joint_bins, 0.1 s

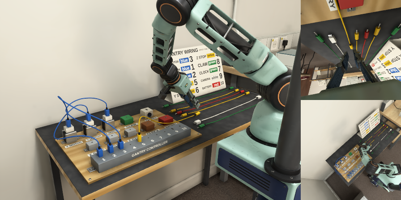R joints -55 49 -55 116 -3 38 -86, 458 -96 68, 1 -65 -76, 99 10 -8, 21. Torso joints 308. Base. Camera -309 676 514, 76 -53 -37, -58 -82 -1

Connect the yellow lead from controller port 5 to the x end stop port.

119 141 126 132 127 121 140 39 128 128 128 128
